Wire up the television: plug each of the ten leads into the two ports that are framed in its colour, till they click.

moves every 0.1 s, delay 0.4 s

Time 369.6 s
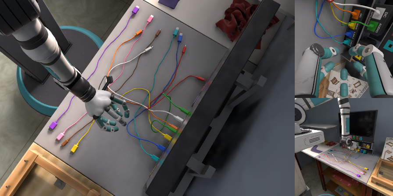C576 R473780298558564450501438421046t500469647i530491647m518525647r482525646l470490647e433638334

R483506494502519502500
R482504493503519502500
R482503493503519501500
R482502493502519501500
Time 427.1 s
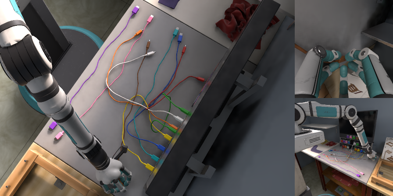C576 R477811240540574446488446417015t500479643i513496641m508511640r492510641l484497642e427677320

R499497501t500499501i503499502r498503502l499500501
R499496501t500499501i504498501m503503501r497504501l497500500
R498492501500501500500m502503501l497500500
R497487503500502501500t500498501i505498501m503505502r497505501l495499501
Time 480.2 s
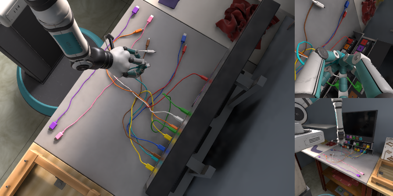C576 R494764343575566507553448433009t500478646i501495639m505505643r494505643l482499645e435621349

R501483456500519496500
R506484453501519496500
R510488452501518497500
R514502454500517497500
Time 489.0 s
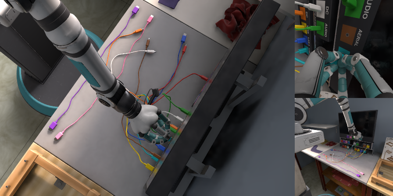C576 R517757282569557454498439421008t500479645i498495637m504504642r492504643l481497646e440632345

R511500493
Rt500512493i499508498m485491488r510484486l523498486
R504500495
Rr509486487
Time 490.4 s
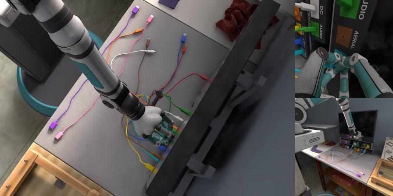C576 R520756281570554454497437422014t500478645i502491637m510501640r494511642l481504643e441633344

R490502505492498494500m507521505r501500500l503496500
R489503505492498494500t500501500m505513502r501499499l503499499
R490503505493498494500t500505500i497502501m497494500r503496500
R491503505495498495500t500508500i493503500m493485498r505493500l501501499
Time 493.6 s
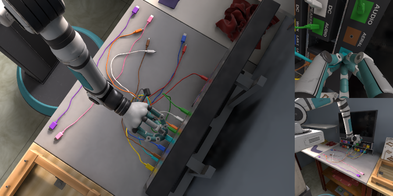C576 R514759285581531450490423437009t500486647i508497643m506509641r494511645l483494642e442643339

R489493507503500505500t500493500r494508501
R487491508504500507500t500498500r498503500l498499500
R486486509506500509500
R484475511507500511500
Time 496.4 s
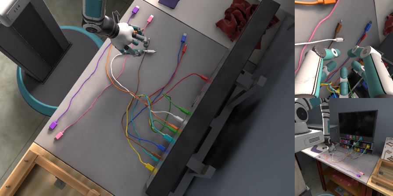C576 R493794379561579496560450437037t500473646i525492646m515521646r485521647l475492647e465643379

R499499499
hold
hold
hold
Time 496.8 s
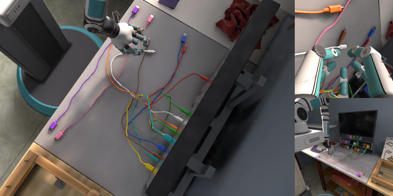C576 R493797380561579496561451438037t500473646i525492646m515521646r485521647l475492647e467647379

R499499499
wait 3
R508504500501499501500
R516510499501498503500
R519514499500498504500
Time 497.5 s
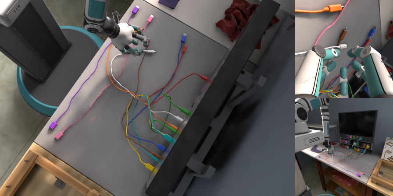C576 R493798380561579496561451438037t500473646i525492646m515521646r485521647l475492647e467647379

R518514499500498504500
R515514499500498503500
R512512499500499502500
R509511500
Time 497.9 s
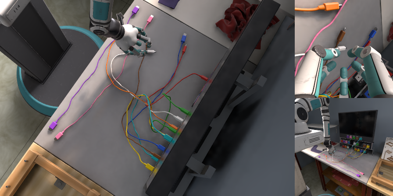C576 R499802380558581498564453439037t500473646i525492646m515521646r485521647l475492647e467649380

R506510500500499501500t500501500i499500500m499499500r501498500l502501500
R502507500t500504500i495501500m497496500r503496500l505502500
R499504500r503496500
R499502500t500504501i495502500m497496500r504495500l505502500
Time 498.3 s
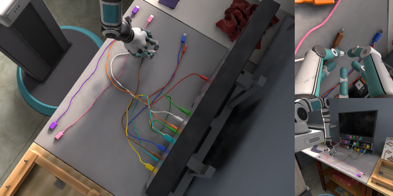C576 R504808380555583499566456440037t500473646i525492646m515521646r485521647l475492647e469653380

R499502499t500504501i495502500m497496500r504495500l505502500
Rt500498500i495502500m497496500r504495500l501500500
Ri495502500m497496500r504495500
Rt500497500i495502500m497496500r504495499
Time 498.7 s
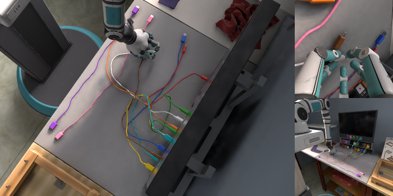C576 R505810380554584499567456440027t500478646i521493647m513517647r487517647l479494647e470656380

Ri495502500m497496500r503495500
Ri494502500m497496500
Rt500501500i496501498m498497498r502497498l505500498
Rt500505498i492502494m495493494r506493494l511502495
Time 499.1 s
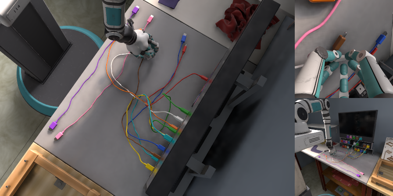C576 R505811380554584499567456440019t500478646i515495647m509513647r492511647l480495647e470656380

Rt500509496i488504491m492489491r509489491l516504492
Rt500509495r508491491l514503492
Rt500508496i490505494m493491493r508492493l514501493
hold
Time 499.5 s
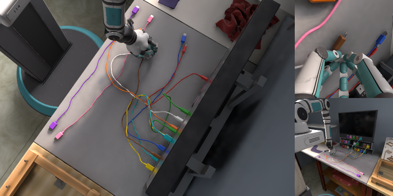C576 R505811380554584499567456440012t500479646i509496645m507509645r494506646l482496646e470656380

hold
R499491500500501499500t500511494i486507489m490487489r511488489l519502489
R500482498500503498500t500512493i485508488m489486488r512487488l520503488
R503473494500505496500
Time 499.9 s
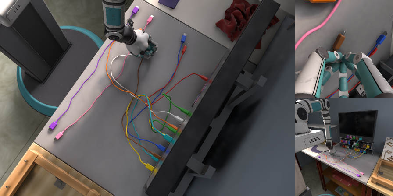C576 R505811380555584499567456440007t500481645i507495644m506507644r495504644l484498645e470656380

R504469490500507495500t500512494i487508490r511487488l519501489
R506471484500511493500
R508477479499513491500
R510484475498514490500
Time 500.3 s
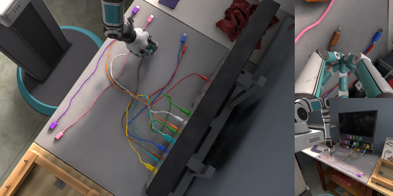C576 R506804379557582497563454438005t500482644i504495642m506506643r496503643l485499645e468651380

R511489474498514490500
R511493474498514490500
R512497474497515490500
R513501474496515490500
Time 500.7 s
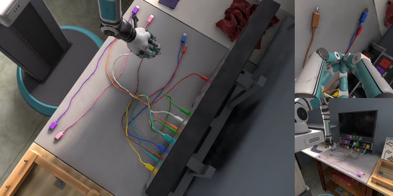C576 R510794370565575485545447428005t500482645i504495642m506506643r496503643l485499645e466645379

R514504474495514490500
R514508475495513491500t500512493l520500488
R515512476496512492500
R516513478496510494500
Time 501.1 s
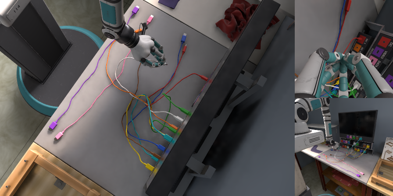C576 R516792358570564468520439423005t500482645i504495642m506506643r496503643l485499645e468651379

R517513479496508495500
R518511481497506496500
R517510483498505497500
R518509484499503498500
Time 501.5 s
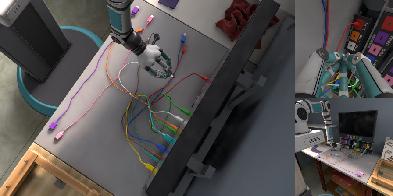C576 R524797347570553452500433426005t500482645i504495642m506506643r496503643l485499645e471662379

R518509486499502499500
R516508488
R512506491l520502488
R506502494
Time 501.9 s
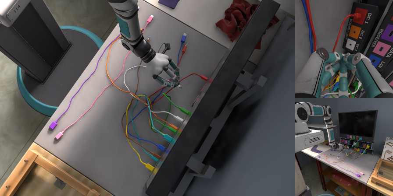C576 R532802339568548445491431428005t500482645i504495642m506506643r496503643l485499645e471672378

hold
hold
hold
R502499498501501502500
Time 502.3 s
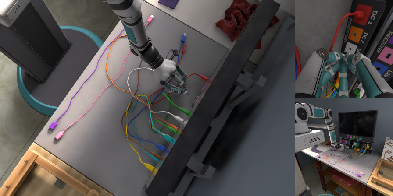C576 R538805335568548444490430429005t500482645i503495642m506506643r496503643l485499645e471676376

R505498497503501504500
R507497496503501505500
R507497494503501505500
R508497494503501505500
R508498494503501504500
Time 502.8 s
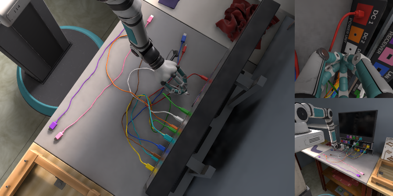C576 R539805335566550444491431428005t500482645i503495642m506506643r496503643l485500645e471675376

R507498495502500503500
R506498496
R505498497
R503499497
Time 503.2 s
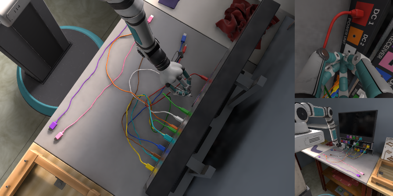C576 R542805332562557446495434425005t500482645i503495642m506506643r496503643l485500645e471673375

R502499497
R502499498
hold
R501499499
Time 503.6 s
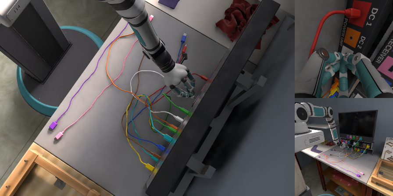C576 R545805331560559446496435424005t500482645i503495642m506506643r496503643l485500645e471673374

Rm488487489
hold
hold
R501498498
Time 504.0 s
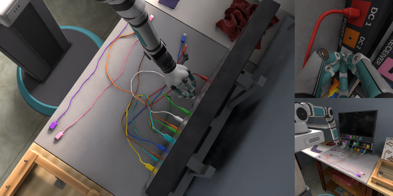C576 R546805330560559446497435424005t500482645i503495642m506506643r496503643l485500645e470673374

hold
R502498498
R502499499
R502500498
R501500497
R501499496
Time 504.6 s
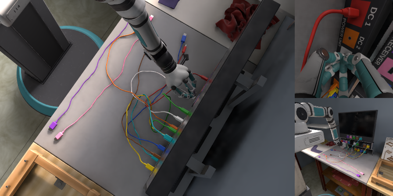C576 R546804330560559446497435424005t500482645i503495642m506505644r496503643l485500645e470673374

R501498497
R502497498
R503497498
R503498498
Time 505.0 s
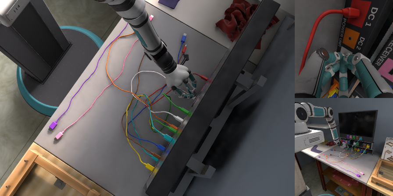C576 R546805330560559447497435424005t500482645i503495642m506505644r496503643l485500645e470674374

R502499498
R502500497
hold
hold
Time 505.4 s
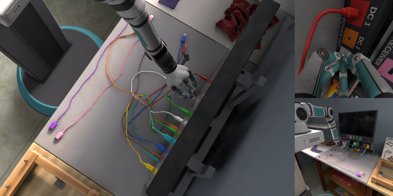C576 R546804330560559447497435424005t500482644i503495642m506505644r496503643l485500645e470673374

hold
R502498497t500506497i494504496m494493495r506493495l511501495
R502497497500500500500t500501500i499500500m500499500r500499500l501500500
R502496497t500499500i501500500m500501500r500501500l499500500
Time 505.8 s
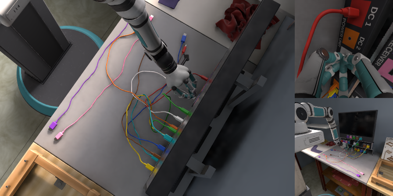C576 R546805330560559447497435424005t500482644i503495642m506505644r496503643l485500645e470674374

R500496498r500501499
Rt500500499i501500499m499500499r500501499l501500499
R497498500499500499500t500500499m500500499r499501499l500499499
R497498500496497495500t500496499i505499500m502504499r497504500l497498499
R497497500493494491500t500490501i515498503m506511501r493511502l494495500
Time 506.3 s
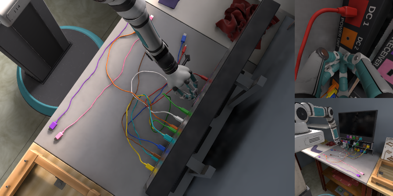C576 R547804329560560447497435424009t500480645i504494642m508507645r495505644l482499646e470673374

R495498501492493489500t500489502i518498504m506512502r491514503l494495501
R495497502492493488500t500494502i515498504m505510502r493512503l495495501
R493498503492492488500t500500501i509499502r495508502
R491499505492492489500
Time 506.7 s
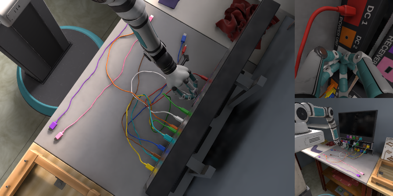C576 R547803329566552446496431428019t500475645i509493642m510511644r492509644l479497645e470675373

R490500505495495493500t500503500
R491499504498499497500i500501501m499499501r501498500l501500501
R494500502t500505500i496502501m497496501r504495500l504501501
R497503501t500507500i492503500m495493500r506493500l508502500
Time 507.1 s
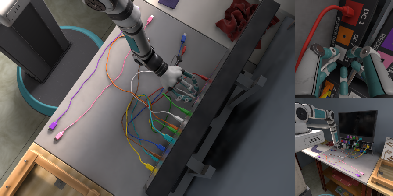C576 R545802331579534449491424435038t500471647i524492646m515521646r485521647l475492646e469682371

R498504500t500510500i490503500m494491500r507491500l510503500
R498505500t500511500i494502500m496495500r504495500l506502500
R498505500t500505500i495502500m497495500r503495500l506502500
R498504500t500503500i498501499m498498499r501498499l503501499
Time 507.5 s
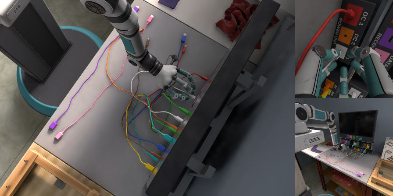C576 R543803332581531450490423437029t500476647i522493647m513518647r487517647l478493647e469684371

R499503500t500505497i491503495m494492495r506492495l510502495
R499502500t500510495i485505492m490487491r510487491l516504491
Rt500512493i483505490m489485489r511485489l520504488
Rt500510494r509488491l519503489
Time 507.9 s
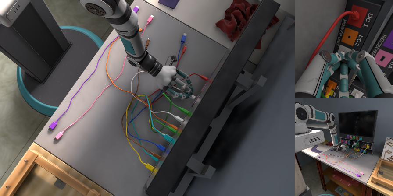C576 R542805332581531449490423437013t500485647i515495647m509512647r492511647l484496647e469687371

Rt500505497i493503496m495493495r505494496l513500494
Rt500502499i497502498m497497498r503498499l509499496
hold
Rt500504498i495503497m495495497r504496497l511500495
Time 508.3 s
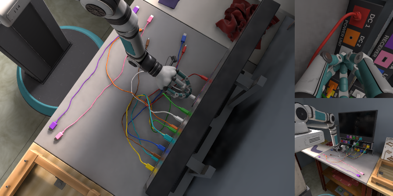C576 R542806332580531449490423437002t500489645i509496644m506506644r495505644l485499646e469687371

Rt500505497i493503496m494494495r505495496l512500494
R501500499t500506497i492504495m493492494r505494495l513501493
R503500499t500507496i490504494r506493494l515501492
R505498498t500504498i494503497m495495496r504496497l511500495
R506497496t500503499i496502498m496496497r503497498l509499496
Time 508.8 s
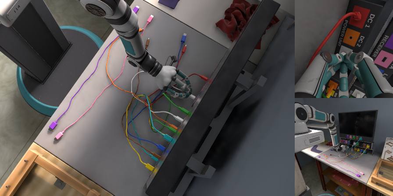C576 R542806332580531449490423437004t500488645i510496645m506507645r495506645l485499647e469687371

R508497494
R509497493
R511497492
R513497491
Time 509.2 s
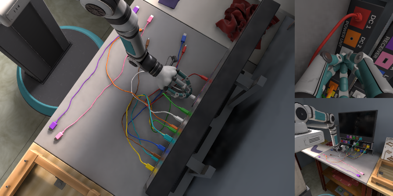C576 R543807332580532450491423436004t500488645i510496645m507508645r495506645l485499647e469688371

R515496491
R516494490
R516493488
R517492487
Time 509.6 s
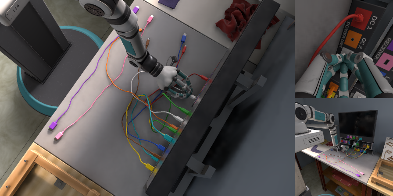C576 R543808332580533450492424436004t500487645i510496645m507508645r495506645l485499647e469688371

R500500499500500500500
hold
hold
hold
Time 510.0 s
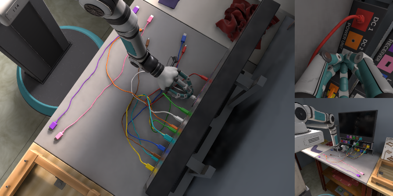C576 R544808332580534451493424436005t500487645i510496645m507508645r495506645l485500647e469688371

hold
hold
hold
hold
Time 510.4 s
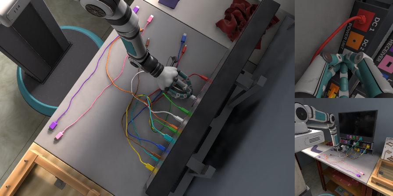C576 R543808332580535451493424436004t500488645i510496645m507508646r495506645l485500647e469688371

R502496497
R501494497
R501492498l510499495
R502492498
R502493497i495503497
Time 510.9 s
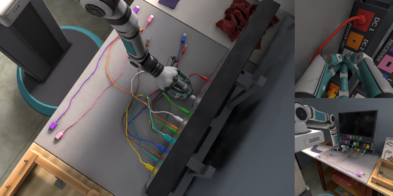C576 R543808332580535451493424436004t500488645i510496645m507508646r495506645l485500647e469688371

hold
Rt500504498i496502498m496496497r503497498l510499496
Rl509499496
Rr502498498
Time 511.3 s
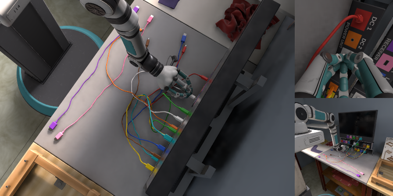C576 R543807333580535451493424435005t500487646i510496645m507508646r495506645l485499647e469686371

R502495497t500503498m496497498
R502494497i497502498
R502493497t500504498i496502498
R502493497t500505498i495503497m495495496r503497498l510500495
R504495496
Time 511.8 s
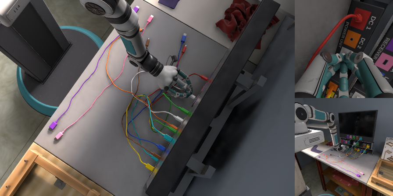C576 R543806333580535451494424435005t500487646i510496645m507508646r495506645l485499647e469685371

R506496495
R507496494i495503497
R508495493
R509495492
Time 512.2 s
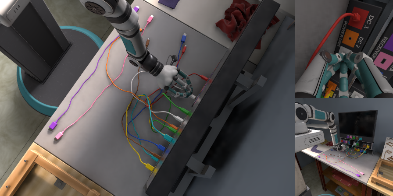C576 R543805333580535451494424435005t500486646i510496645m507508646r495506644l485498647e469684371

R508496492
R511496492
R513495491
R515494490
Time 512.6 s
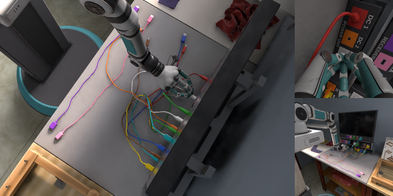C576 R544805332580536451494424435005t500487646i510496645m507508646r495506645l485499647e469684371

R516494489
R518493488
R519493487
R519493486
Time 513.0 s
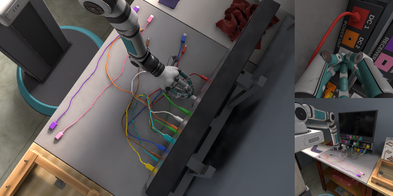C576 R544805332579537451495424435004t500488645i510496645m507508646r495506645l485499647e469684370

R501501499500500500500
R501501499
hold
hold
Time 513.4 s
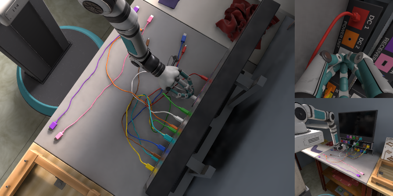C576 R544805332579538452496425434004t500488645i510496645m507508646r495506645l485500647e469684370

hold
hold
R501497499500500499500t500502499i496502498m496496497r502498498l509499496
R499496500501500500500t500496500i503499500m500502499r497504500l502497498
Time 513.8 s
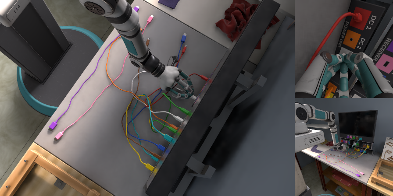C576 R544806332579539452497425434004t500489645i510496645m507508646r495506645l485500647e469683370

R495495502501500502500t500490501i511497501m506509500r492511501l494495499
R491493505502500503500t500488501i513496501m508511501r490514502l492494500
R487490508504500505500t500490501l492494500
R485485509505500507500l495497501
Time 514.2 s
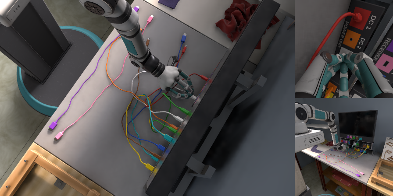C576 R544806332579538452496425434005t500488645i510496645m507508646r495506645l485500647e469683370

R484476509505500509500t500498500
R485466508505500509500m500501500
R489455506504500506500
R492447503503500504500
